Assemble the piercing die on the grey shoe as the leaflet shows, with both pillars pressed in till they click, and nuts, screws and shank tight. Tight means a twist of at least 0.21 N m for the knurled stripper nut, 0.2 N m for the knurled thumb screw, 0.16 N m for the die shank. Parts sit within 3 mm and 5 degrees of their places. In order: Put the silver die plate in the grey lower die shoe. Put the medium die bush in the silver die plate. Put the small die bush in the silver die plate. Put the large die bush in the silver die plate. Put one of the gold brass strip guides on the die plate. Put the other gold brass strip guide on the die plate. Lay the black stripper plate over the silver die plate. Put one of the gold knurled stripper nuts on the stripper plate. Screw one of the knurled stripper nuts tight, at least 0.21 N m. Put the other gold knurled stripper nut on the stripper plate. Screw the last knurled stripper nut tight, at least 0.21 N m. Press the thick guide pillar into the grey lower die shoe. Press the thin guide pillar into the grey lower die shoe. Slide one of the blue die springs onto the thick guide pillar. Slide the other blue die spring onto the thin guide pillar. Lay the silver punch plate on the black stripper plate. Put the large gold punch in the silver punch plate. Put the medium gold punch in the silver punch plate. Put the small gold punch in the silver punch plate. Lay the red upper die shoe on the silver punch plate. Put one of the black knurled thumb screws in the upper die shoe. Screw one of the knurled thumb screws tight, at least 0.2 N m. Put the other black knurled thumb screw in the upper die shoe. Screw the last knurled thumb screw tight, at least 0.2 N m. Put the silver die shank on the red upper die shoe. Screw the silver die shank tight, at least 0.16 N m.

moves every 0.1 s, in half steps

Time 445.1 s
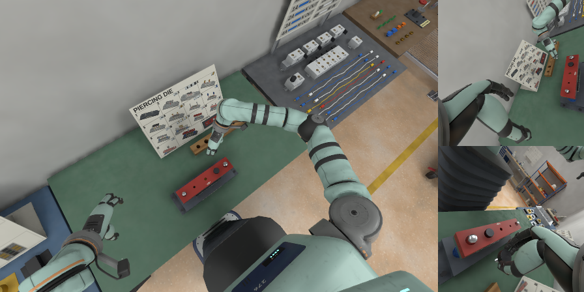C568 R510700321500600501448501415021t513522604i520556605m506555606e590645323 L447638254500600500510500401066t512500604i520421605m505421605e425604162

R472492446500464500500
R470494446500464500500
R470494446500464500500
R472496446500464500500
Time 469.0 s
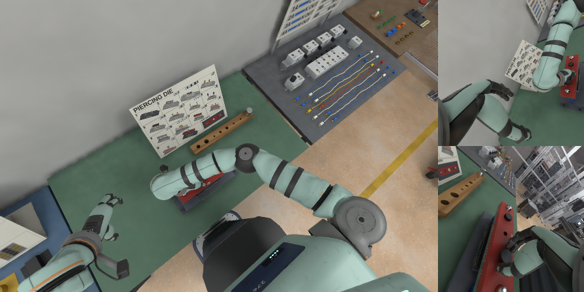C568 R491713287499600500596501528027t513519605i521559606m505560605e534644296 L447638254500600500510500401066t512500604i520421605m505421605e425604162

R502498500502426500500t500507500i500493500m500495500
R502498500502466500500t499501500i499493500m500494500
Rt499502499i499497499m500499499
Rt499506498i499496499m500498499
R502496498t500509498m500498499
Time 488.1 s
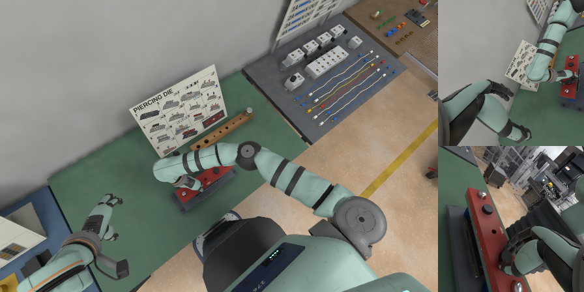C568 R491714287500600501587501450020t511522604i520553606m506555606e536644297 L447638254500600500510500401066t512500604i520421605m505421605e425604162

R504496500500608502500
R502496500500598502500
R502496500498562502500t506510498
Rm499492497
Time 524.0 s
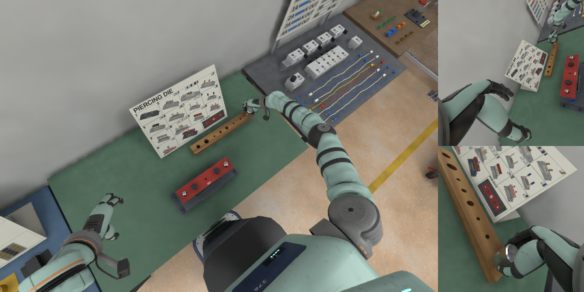C568 R560734389500600500417500556026t513519604i521558606m505557605e603654319 L447638254500600500510500401066t512500604i520421605m505421605e425604162

R500488498
R500482498
R502478498
R502478496
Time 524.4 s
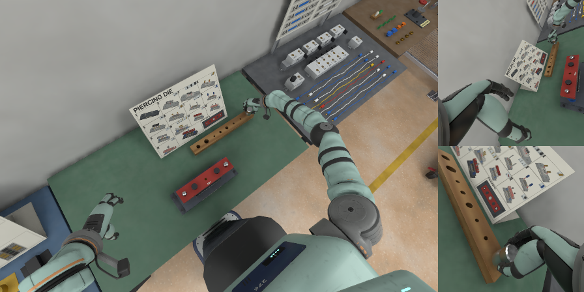C568 R560732390500600500417500556026t513519604i521558606m505557605e605652319 L447638254500600500510500401066t512500604i520421605m505421605e425604161

R500484496
hold
hold
R500494496
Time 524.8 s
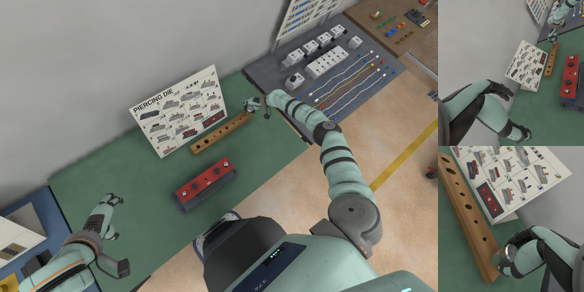C568 R560730389500600500417500556026t513519604i521558606m505557605e606651319 L447638254500600500510500401066t512500604i520421605m505421605e425604161

hold
hold
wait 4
R500492498
hold
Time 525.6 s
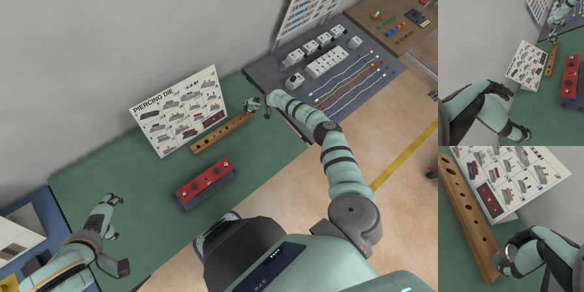C568 R560730389500600500417500556026t513519604i521558606m505557605e606651319 L447638254500600500510500401066t512500604i520421605m505421605e425604161

hold
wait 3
Re498516494
Rt502511498i498494498
Re500516494
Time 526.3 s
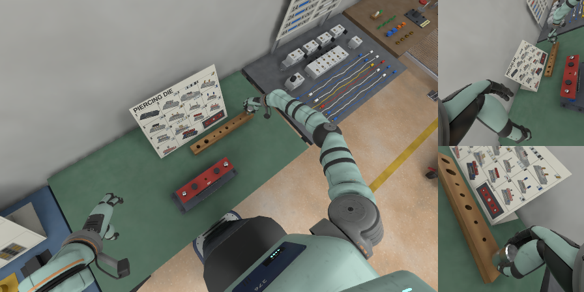C568 R560730389500600500417500556026t513519604i520558606m505557605e606653318 L447638254500600500510500401066t512500604i520421605m505421605e425604161

hold
R502496496
hold
hold
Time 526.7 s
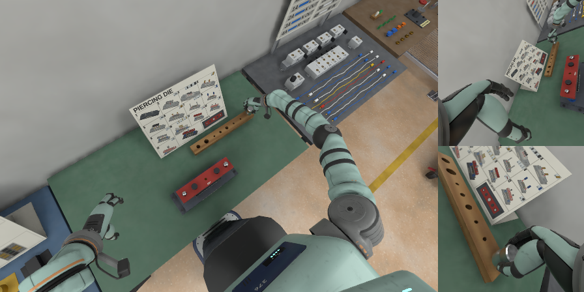C568 R561730389500600500417500556026t514519605i520558605m505557605e607654318 L447638254500600500510500401066t512500604i520421605m505421605e425604161

R498480494500498500500
R496464492500494500500
R492450482500486500500
R484442470500478500500
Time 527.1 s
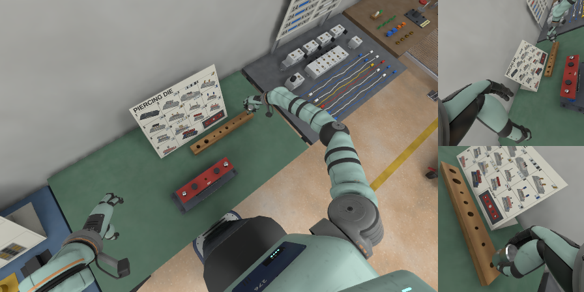C568 R559723387500600500413500550026t514519605i520558605m505557605e611650318 L447638254500600500510500401066t512500604i520421605m505421605e425604161

R478442462500470500500
R476448458500466500500
R474458454500464500500
R472464454498462502500
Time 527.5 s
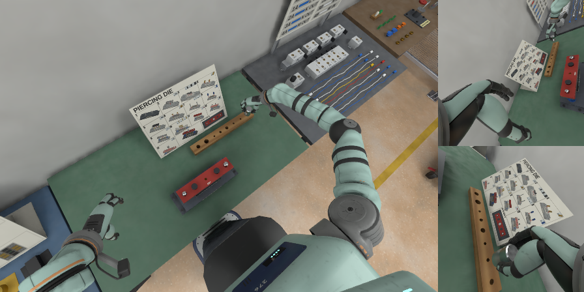C568 R554713378500600501403500526026t514519605i520558605m505557605e617645318 L447638254500600500510500401066t512500604i520421605m505421605e425604161

R472468454498462502500e498488506
R472472454498462500500
R474474454500462500500
R472474454500462500500t500511498i500494499m500495498
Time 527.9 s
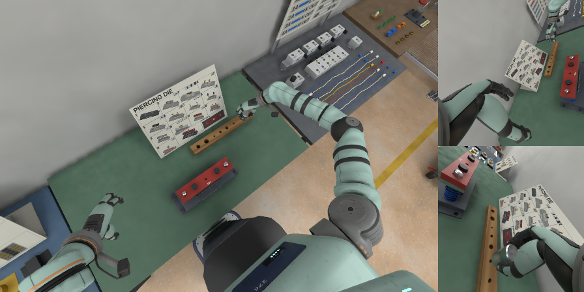C568 R548708369500600501400500498026t514519605i520558605m505557605e617642319 L447638254500600500510500401066t512500604i520421605m505421605e425604162

R474478454498462500500
R474480454498462500500
R472480454500462500500
R472480454500464500500
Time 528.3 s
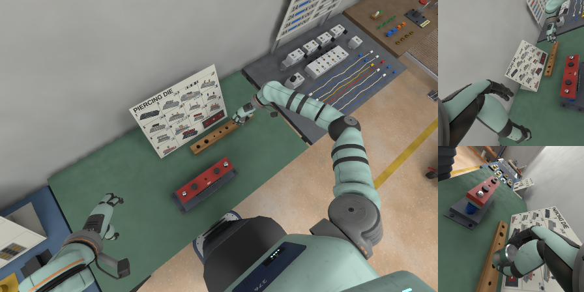C568 R542705359500600501405501470026t514519605i520558605m505557605e615642320 L447638254500600500510500401066t512500604i520421605m505421605e425604161

R472482456498464500500
R474484456498462500500
R474486454500462500500
R474486454500464500500
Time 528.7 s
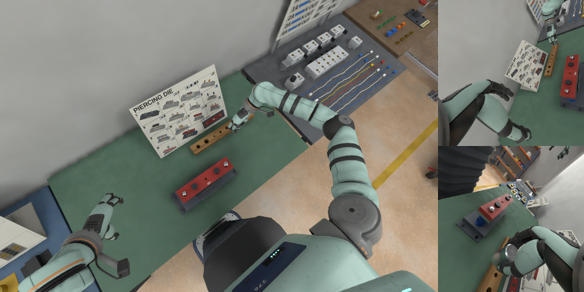C568 R536703349500600501417501444026t513519605i520558605m505557605e610642321 L447638254500600500510500401066t512500604i520421605m505421605e425604161

R474486456498464500500
R474486456498464500500
R474486456500464500500
R474490454500462500500e468496506
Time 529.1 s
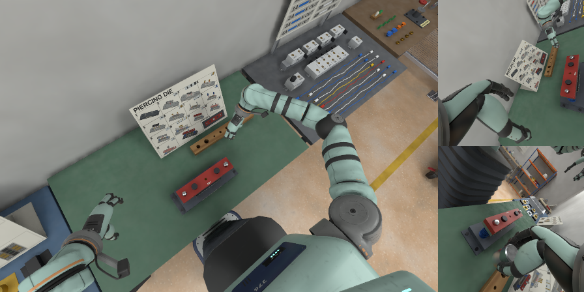C568 R530701340500600501436500424026t513519605i520558605m505557605e605643322 L447638254500600500510500401066t512500604i520421605m505421605e425604161

R474490454500464500500e466498506
R474490456500464500500e462500506
R474490456500464500500
R474492456498464500500
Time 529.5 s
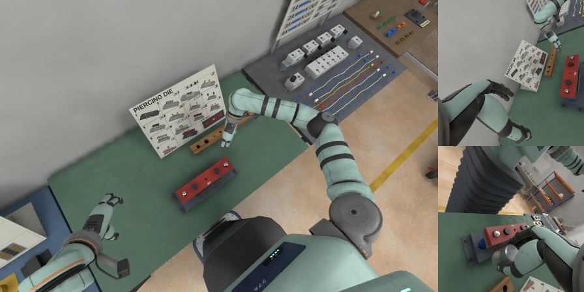C568 R524700330500600501459500409026t513519605i520558605m505557605e597643323 L447638254500600500510500401066t512500604i520421605m505421605e425604161

R476492456500464500500
R476492456500464500500
R474494456500464500500
R474496456500464500500
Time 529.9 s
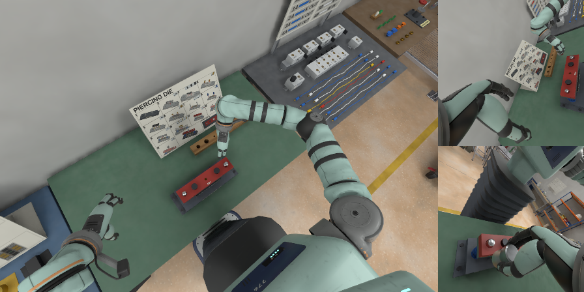C568 R519699321500600500486500401026t513519605i520558605m505557605e588643323 L447638254500600500510500401066t512500604i520421605m505421605e425604161

R474494456500464500500
R476496454500464500500
R476498456500462500500
R476500456500464500500
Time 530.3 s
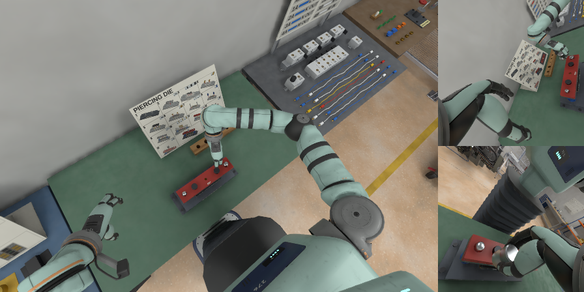C568 R513700312500600500515500401026t513519605i520558605m505557605e578644322 L447638254500600500510500401066t512500604i520421605m505421605e425604161

R476500456500464500500
R476502456500464500500
R476506456500464500500
R476508458500464500500
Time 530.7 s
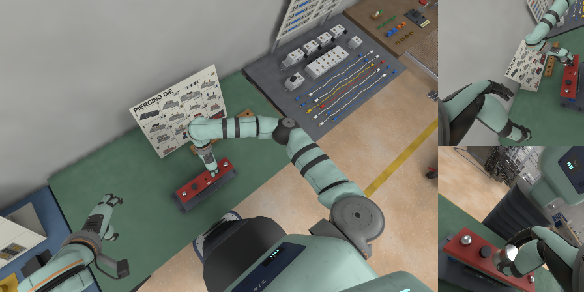C568 R507701302500600500541500409026t513519605i520558605m505557605e567645319 L447638254500600500510500401066t512500604i520421605m505421605e425604161

R478512460500466500500
R482516464500472500500
R488520474500480500500
R494520486500488500500
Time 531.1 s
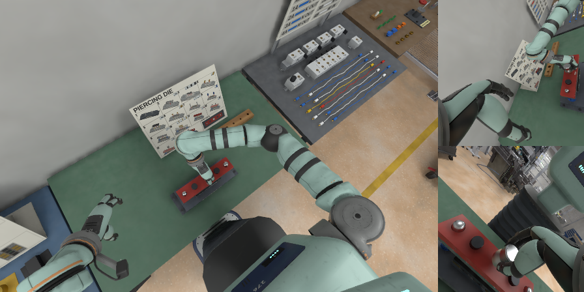C568 R503706295501600500558499418026t513519605i520558605m505557605e558647314 L446638254500600500510500401066t512500604i520421605m505421605e425604161

R500512494
R504500498500498502500
hold
hold
